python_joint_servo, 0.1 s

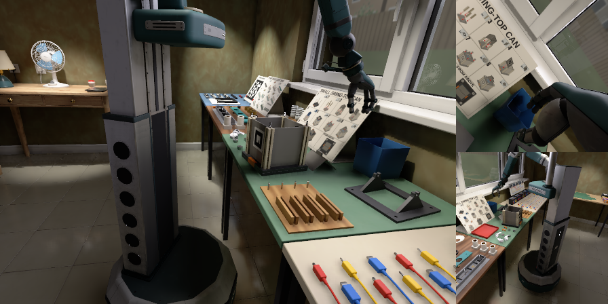R joints -19 59 94 -11 -14, 640 211 947, 7 -13 -99, 86 50 0, 43, tips 15 18 124, 24 76 125, 7 76 125. Torso joints 829. Base. Camera 415 -740 1095, -24 90 -36, 96 27 5
arm.servo_j([-0.339, 1.028, 1.648, -0.192, -0.239])
arm.gripper.move(0.043)
arm.move_thumb(0.015, 0.018, 0.124)
arm.move_index(0.024, 0.076, 0.125)
arm.move_middle(0.007, 0.076, 0.125)
torso.move(0.829)
base.move(0.000, 0.000, 0.000)

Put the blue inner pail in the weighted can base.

arm.servo_j([-0.339, 1.025, 1.654, -0.196, -0.239])
base.move(0.032, 0.000, -0.006)
